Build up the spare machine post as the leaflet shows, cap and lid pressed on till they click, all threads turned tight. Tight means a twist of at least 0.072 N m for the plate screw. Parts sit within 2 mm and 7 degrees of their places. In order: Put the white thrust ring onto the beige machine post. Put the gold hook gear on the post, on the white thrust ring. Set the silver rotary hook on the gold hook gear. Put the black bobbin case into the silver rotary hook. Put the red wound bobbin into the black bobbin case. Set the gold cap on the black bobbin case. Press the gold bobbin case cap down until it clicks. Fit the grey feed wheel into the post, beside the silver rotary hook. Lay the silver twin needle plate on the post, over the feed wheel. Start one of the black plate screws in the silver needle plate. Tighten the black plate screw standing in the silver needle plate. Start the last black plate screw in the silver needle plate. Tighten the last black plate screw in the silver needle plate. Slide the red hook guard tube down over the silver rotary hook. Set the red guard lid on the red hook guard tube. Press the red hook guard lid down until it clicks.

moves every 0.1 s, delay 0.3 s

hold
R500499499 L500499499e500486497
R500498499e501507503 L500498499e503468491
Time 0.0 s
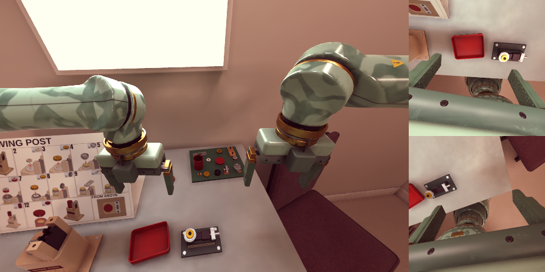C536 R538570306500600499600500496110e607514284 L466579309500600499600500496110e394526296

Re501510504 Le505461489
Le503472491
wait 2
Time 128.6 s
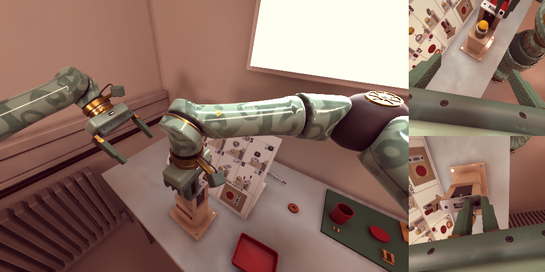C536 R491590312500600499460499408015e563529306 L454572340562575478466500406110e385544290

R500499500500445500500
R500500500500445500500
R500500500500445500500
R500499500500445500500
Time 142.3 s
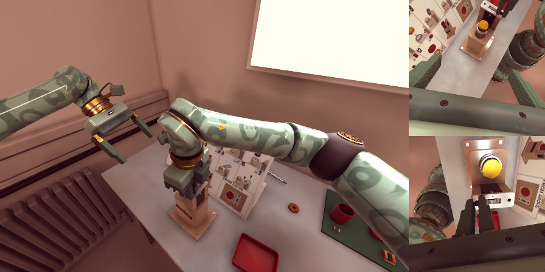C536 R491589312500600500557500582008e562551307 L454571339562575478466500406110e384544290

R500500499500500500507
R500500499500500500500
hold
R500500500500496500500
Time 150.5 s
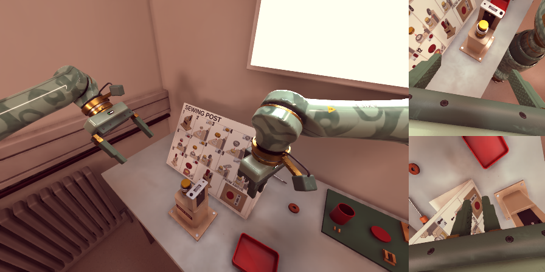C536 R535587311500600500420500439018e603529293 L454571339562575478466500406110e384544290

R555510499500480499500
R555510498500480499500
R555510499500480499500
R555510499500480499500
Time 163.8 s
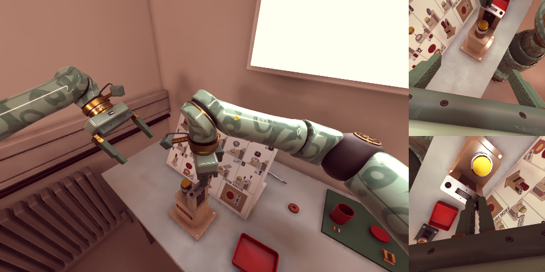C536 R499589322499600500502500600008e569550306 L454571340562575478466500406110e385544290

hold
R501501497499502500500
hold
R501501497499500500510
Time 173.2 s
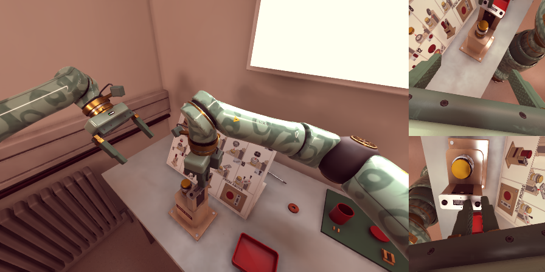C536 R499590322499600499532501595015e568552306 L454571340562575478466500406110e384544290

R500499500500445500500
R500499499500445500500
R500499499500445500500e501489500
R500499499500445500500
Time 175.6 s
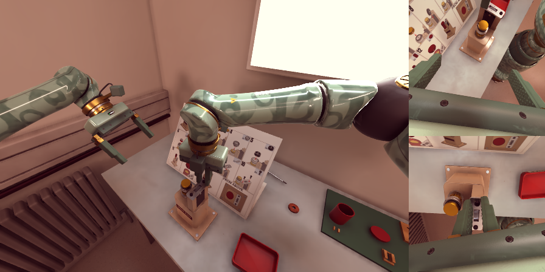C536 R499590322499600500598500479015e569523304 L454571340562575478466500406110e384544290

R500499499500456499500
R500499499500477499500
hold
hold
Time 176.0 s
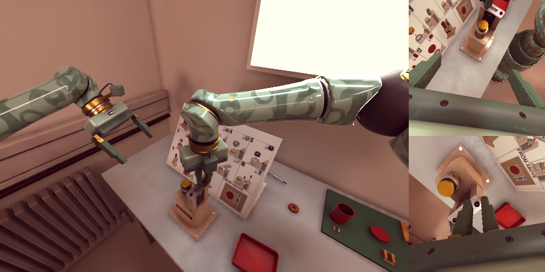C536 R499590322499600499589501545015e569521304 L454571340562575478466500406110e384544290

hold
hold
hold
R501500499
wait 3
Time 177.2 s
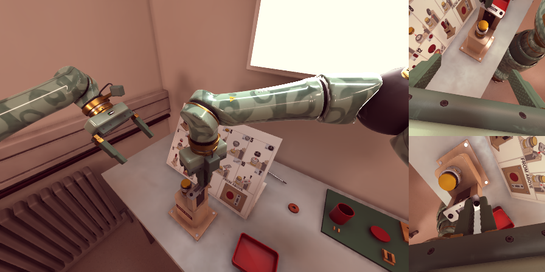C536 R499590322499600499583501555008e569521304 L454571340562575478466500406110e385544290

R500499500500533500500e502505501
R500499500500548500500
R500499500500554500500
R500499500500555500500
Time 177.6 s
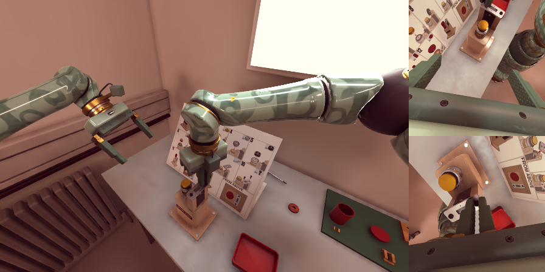C536 R499590322499600499589501545008e569522304 L454571340562575478466500406110e384544290

R501499500500555500500
R501499500500555500500
R501499500500556500500
R501499499500556500500
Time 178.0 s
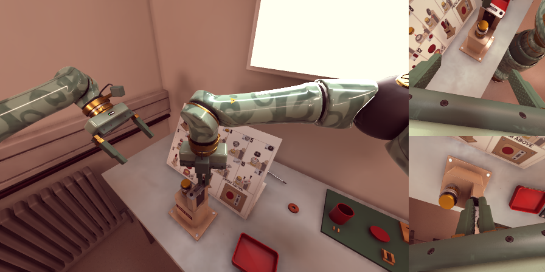C536 R499590322500600499595500470008e569524305 L454572340562575478466500406110e385544290

R501499499500555500500e502510502
R501499499500555500500
R501499499500555500500
R501499499500555500500
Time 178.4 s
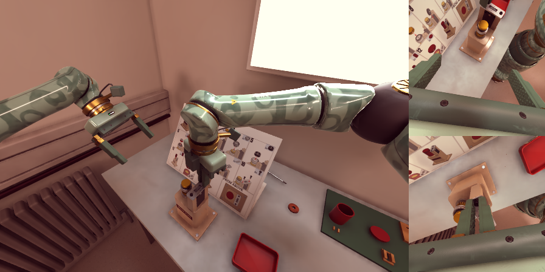C536 R499590322500600499546499411008e570527305 L454572340562575478466500406110e385544290

R501499499500555500500
R501499499500555500500
R501499499500556500500
R501499499500556500500
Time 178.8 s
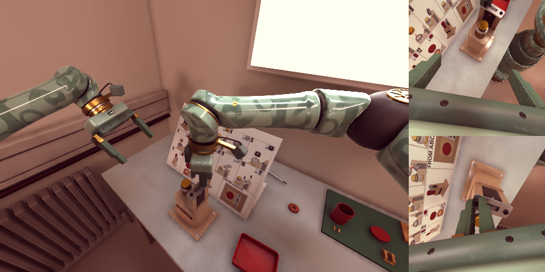C536 R499590322499600499469499405008e570531306 L454571340562575478466500406110e385544290

R501499499500555500500
R501499499500555500500e500513501
R501499499500555500500
R501500498500555500500
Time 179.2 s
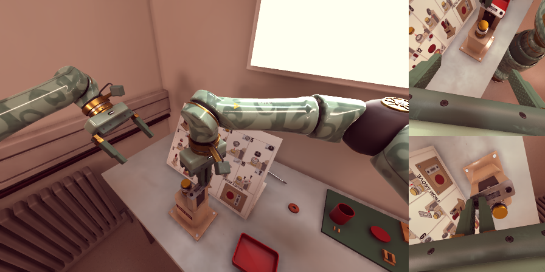C536 R499590322499600500410499455008e571534306 L454571340562575478466500406110e385544290

R501500498500555500500
R501500498499555500500
R500500498499555500500
R500500498500555500500
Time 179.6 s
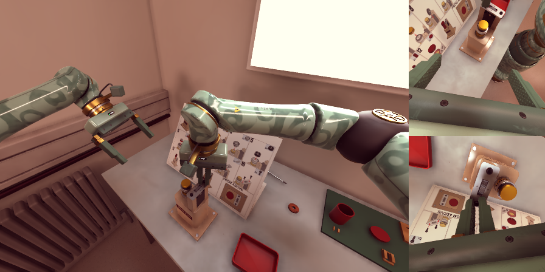C536 R499590322499600500405499532008e571540306 L454571340562575478466500406110e385544290

R500500498500555500500
R500500499500555501500e498517500
R500500499500555501500
R500500499500555501500
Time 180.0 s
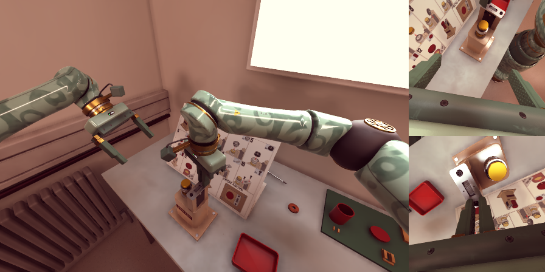C536 R499590322500600500456500590008e570545306 L454571340562575478466500406110e385544290

R500500499500555500500
R500500499500543500500
R500500499500522501500
R500500499500506501500
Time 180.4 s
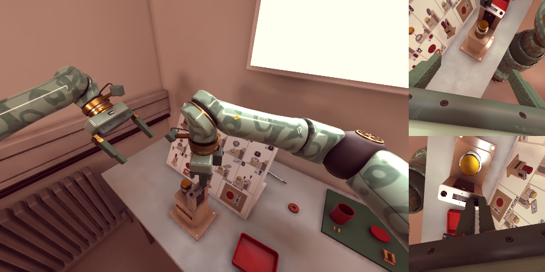C536 R499590322500600500533500594008e569551306 L454571340562575478466500406110e384544290

hold
hold
R500500499499500500510
R500500499499500500507
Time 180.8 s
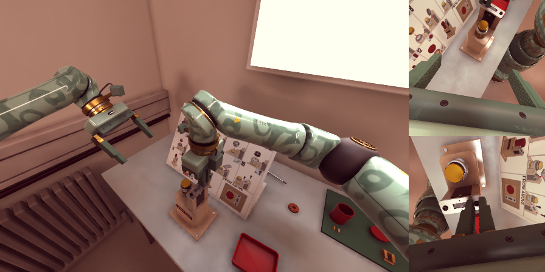C536 R499590322499600500559500581008e568552306 L454571340562575478466500406110e384544290

hold
hold
hold
hold
hold
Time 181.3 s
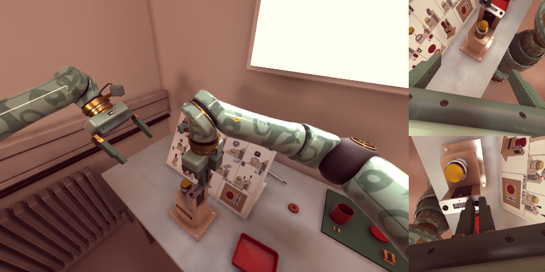C536 R499590322499600499559501581008e568552306 L454571340562575478466500406110e384544290

hold
R500499499501488500500
R500499499501467500500
R501499500500451500500
R501499500500445499500
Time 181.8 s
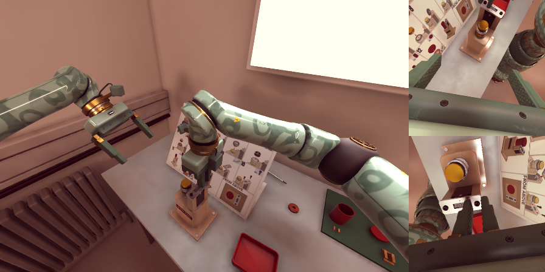C536 R499590322499600499554501584015e568552306 L454571340562575478466500406110e384544290

R501499500500444499500e502488500
R500499500500443500500
R500499500500444500500
R500500499500444500500
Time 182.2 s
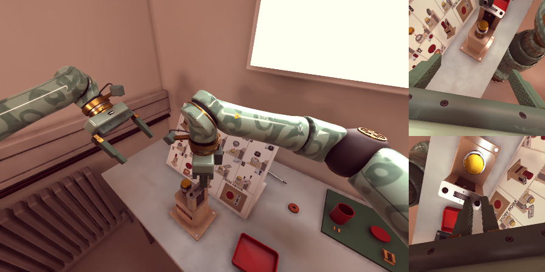C536 R499590322500600500483500599015e570546306 L454571340562575478466500406110e384544290

R500499499500444500500
R500499499500444500500
R500499500500444500500
R500499500500444500500
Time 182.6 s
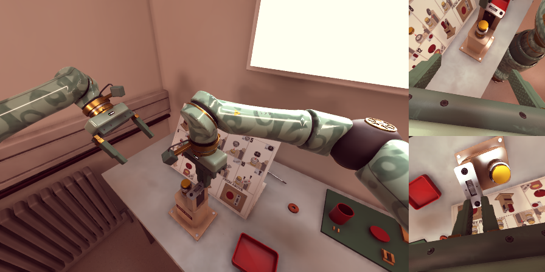C536 R499590322500600499417500556015e570541307 L454572340562575478466500406110e385544290

R500499500500444500500
R500499499500444500500e501491499
R500499499500444500500
R500500499500444500500
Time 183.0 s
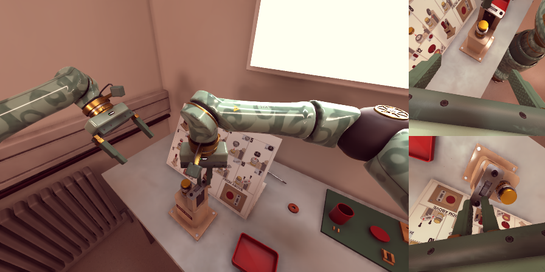C536 R499590322500600499401500489015e570536306 L454572340562575478466500406110e384544290

R500499500500444500500
R500499500500444500500
R500499500500444500500
R500500499500444500500
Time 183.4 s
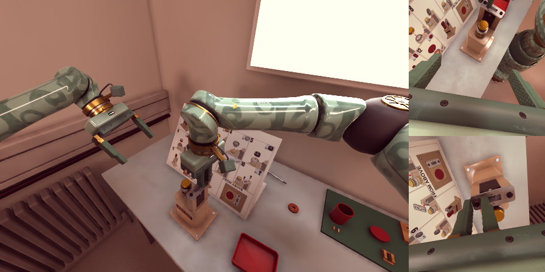C536 R499590322500600499447499415015e570531306 L454571340562575478466500406110e385544290

R500499499500444500500e500495499
R500499499500444500500
R500499500500444500500
R501499500500444500500
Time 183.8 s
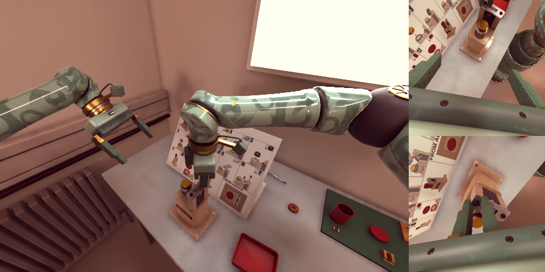C536 R499590322500600499524499403015e570527305 L454572340562575478466500406110e385544290

R501500499500444500500
R500499499500444500500
R500500499500444500500
R500499500500444500500
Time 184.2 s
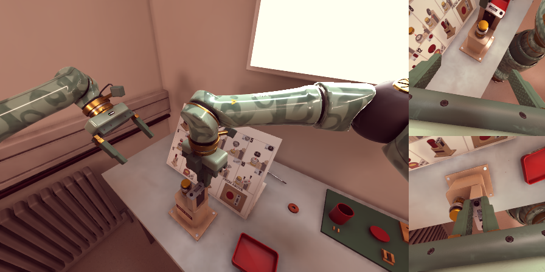C536 R499590322499600499587500450015e570524305 L454572340562575478466500406110e385544290

R500499500500456500500
R500499500500477500500
R500500499
hold
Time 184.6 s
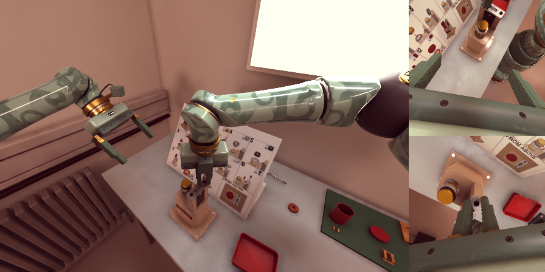C536 R499590322499600499598501522015e569522304 L454572340562575478466500406110e384544290

hold
R500499500501500500485
hold
hold
hold
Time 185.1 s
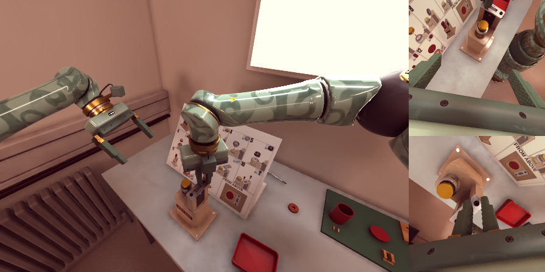C536 R499590322499600499596501528014e569522304 L454572340562575478466500406110e384544290

R500499499500513500500
R500499499500535500500
R500499499500551500500e501508502
R500499499500557500500
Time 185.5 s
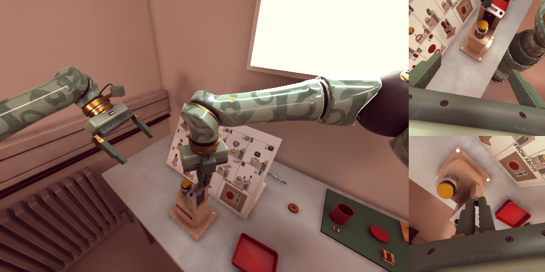C536 R499590322499600500598501522008e569522304 L454572340562575478466500406110e385544290

R501499499499558501500
R501500499500558501500
R501500499500558500500
R501500499500558500500
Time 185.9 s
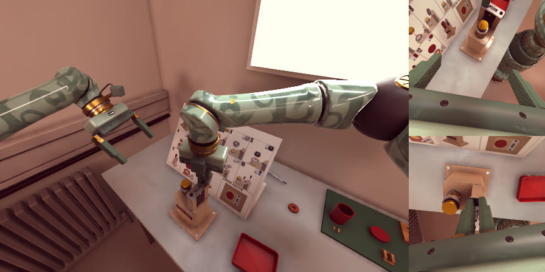C536 R499590322500600500585500448008e569525305 L454571340562575478466500406110e385544290

R501500499500558500500
R501500499500558500500
R501500499500559500500
R501500499500559500500
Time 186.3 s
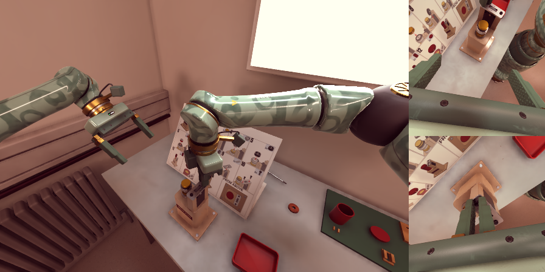C536 R499590322500600500519500402008e570528305 L454572340562575478466500406110e385544290

R501500499500558501500
R501500499500558501500e501514502
R501500499500558500500
R501500499499558500500
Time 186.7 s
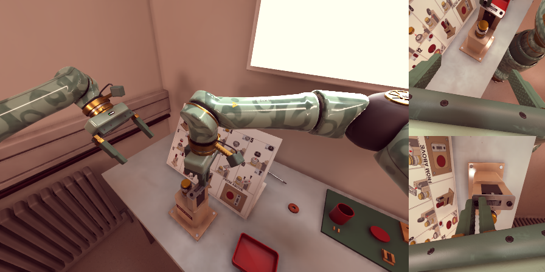C536 R499590322500600500440500420008e570531306 L454572340562575478466500406110e385544290

R501500499499558500500
R501500499500558500500
R501500499500558500500
R501500499500558500500
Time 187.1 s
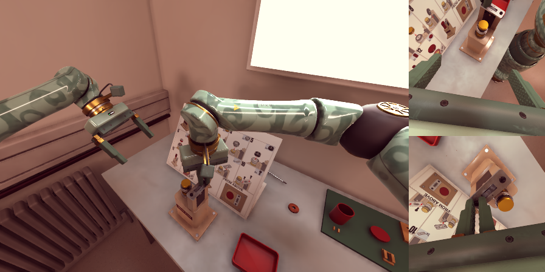C536 R499590322499600499400499491008e571536306 L454571340562575478466500406110e385544290

R501500499500558500500
R500500499500558500500
R500500499500558500500e498518500
R500500499500558501500
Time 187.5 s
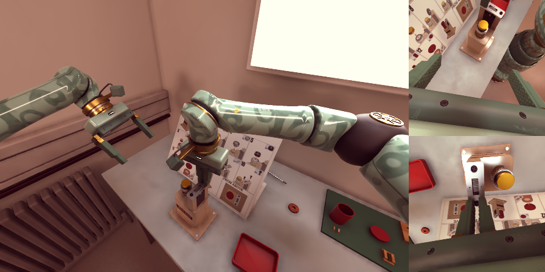C536 R499590322500600500426500567008e570541307 L454571340562575478466500406110e385544290

R500500499500559501500
R500500499500558501500
R500500499500546500500
R500500499500524500500
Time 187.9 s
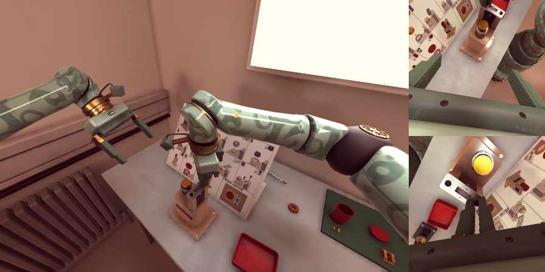C536 R499590322500600500489500599008e570546306 L454571340562575478466500406110e385544290

hold
hold
R500500499500499500510
R500500499500499500507
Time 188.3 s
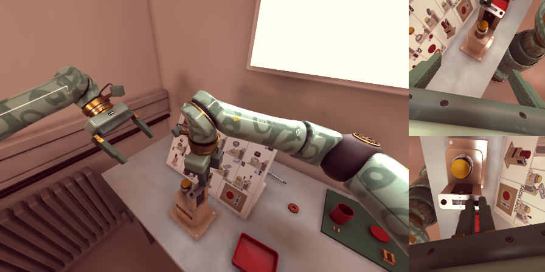C536 R499590322500600500541500591008e569550306 L454571340562575478466500406110e384544290

R500499499500496500500
R500499499500477500500
R501499500500456500500
R501499500500444500500
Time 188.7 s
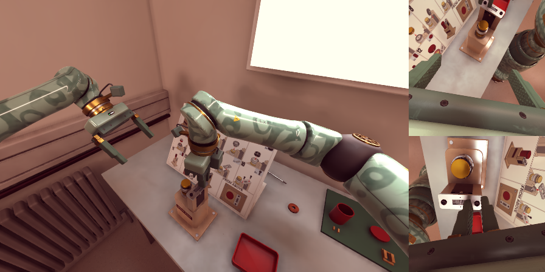C536 R499590322500600500539500592015e569550306 L454571340562575478466500406110e384544290

R500499499500442500500
R500499499500442500500
R500499500500442500500
R500499500500442500500e501489500
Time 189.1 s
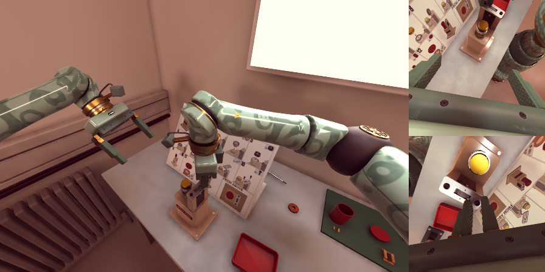C536 R499590322500600500479500598015e570546307 L454571340562575478466500406110e384544290

R500500500500442500500
R500500499500442500500
R500499499500442500500
R500499499500442500500
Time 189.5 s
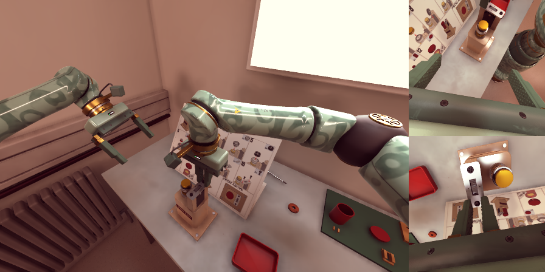C536 R499590322499600499409500541015e571539306 L454571340562575478466500406110e384544290

R500499500501442500500
R500499500501442500500
R501499500500442500500e500492499
R500499499500442500500
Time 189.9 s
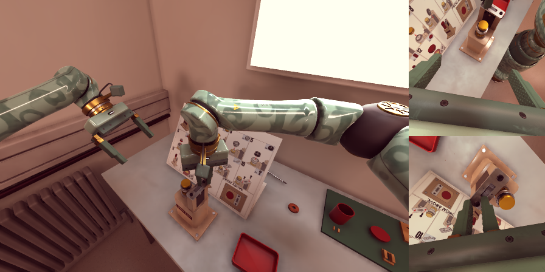C536 R499590322499600499405499470015e570535306 L454571340562575478466500406110e384544290

R500499499500442500500
R500499500500442500500
R500500500500442499500
R500500499500442500500
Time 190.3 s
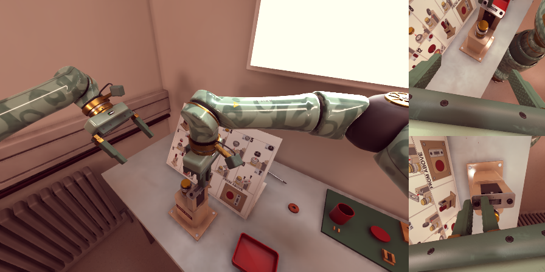C536 R499590322499600499467499405015e570529305 L454571340562575478466500406110e384544290

R500499499500442500500
R501499500500442500500
R500499500500442500500
R500499499500442500500e501497499
